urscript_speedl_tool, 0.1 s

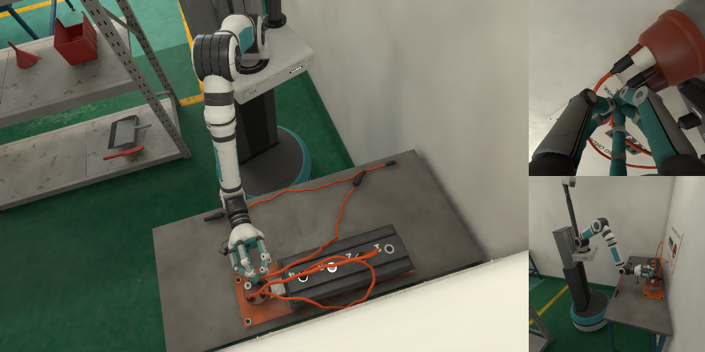R -92 825 110, 32 -4 -95, 95 -1 32, 3, tips 0 -6 140, 10 -9 143, 9 8 143, -2 9 142, -13 -3 144. Base. Camera 1828, -8 89 45, 100 9 0

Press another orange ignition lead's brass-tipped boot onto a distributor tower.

speedl(in_tool([-0.031, 0.000, -0.005, 0.00, 0.00, 0.00]), a=5)
rq_move(225)
set_thumb([0.000, 0.000, 0.000])
set_index([0.000, 0.000, 0.000])
set_middle([0.000, 0.000, 0.000])
set_ring([0.000, 0.000, 0.000])
set_little([0.000, 0.000, 0.000])
set_base([0.000, 0.000, 0.00])
